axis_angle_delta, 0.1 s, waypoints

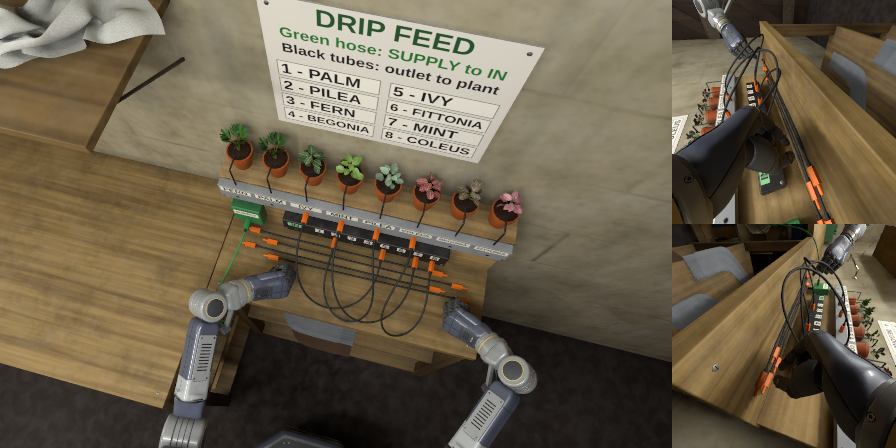R 662 -291 824, 78 1 -62, -1 100 0, 1, tips 15 35 125, 16 58 125, 6 44 74, -10 41 66, -21 39 59. L 643 163 826, 79 0 -61, 0 100 -1, 2, tips 15 -34 125, 16 -59 125, 6 -44 74, -10 -40 66, -21 -39 59. Base. Camera 345 -47 1985, 36 9 -93, 25 -97 1

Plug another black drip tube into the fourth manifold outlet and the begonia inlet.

right position: 3.5 -0.1 -2.8; rotation: -0.29 -0.84 -0.46 0.3; gripper: 0.0; index: 0.0 0.0 0.0; middle: 0.0 0.0 0.0; ring: 0.0 0.0 0.0; little: 0.0 0.0 0.0
left position: 3.5 0.0 -2.9; rotation: 0.15 -0.93 0.33 0.2; gripper: 0.2; index: 0.0 0.0 0.1; middle: 0.0 0.0 0.0; ring: 0.0 0.0 0.0; little: 0.0 0.0 0.0
base: -0.1 0.0 0.0
